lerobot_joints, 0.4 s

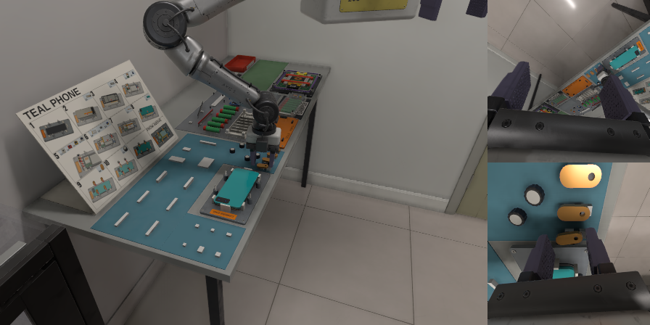R joints 32 71 -101 125 27 -55 102, 181 -337 834, 0 0 -100, 41 91 0, 44. L joints 99 8 -82 96 100 -99 90, 444 -66 1290, 0 0 -100, 0 -100 0, 94. Torso joints 491. Base. Camera 1007 -599 1413, -80 20 -56, 24 97 0
{"right_j1.pos": 32.3, "right_j2.pos": 70.9, "right_j3.pos": -101.5, "right_j4.pos": 124.5, "right_j5.pos": 26.7, "right_j6.pos": -55.1, "right_j7.pos": 102.0, "right_grip.pos": 46, "left_j1.pos": 98.6, "left_j2.pos": 7.9, "left_j3.pos": -81.5, "left_j4.pos": 96.0, "left_j5.pos": 99.6, "left_j6.pos": -98.6, "left_j7.pos": 89.5, "left_grip.pos": 100, "t1.pos": 490.9, "forward.pos": 0.0, "left.pos": 0.0, "turn_left.pos": 0.0}

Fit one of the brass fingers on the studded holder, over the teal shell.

{"right_j1.pos": 32.1, "right_j2.pos": 70.5, "right_j3.pos": -101.4, "right_j4.pos": 123.9, "right_j5.pos": 26.7, "right_j6.pos": -54.8, "right_j7.pos": 102.0, "right_grip.pos": 46, "left_j1.pos": 98.6, "left_j2.pos": 7.9, "left_j3.pos": -81.5, "left_j4.pos": 96.1, "left_j5.pos": 99.6, "left_j6.pos": -98.6, "left_j7.pos": 89.5, "left_grip.pos": 100, "t1.pos": 490.9, "forward.pos": 0.0, "left.pos": 0.0, "turn_left.pos": 0.0}
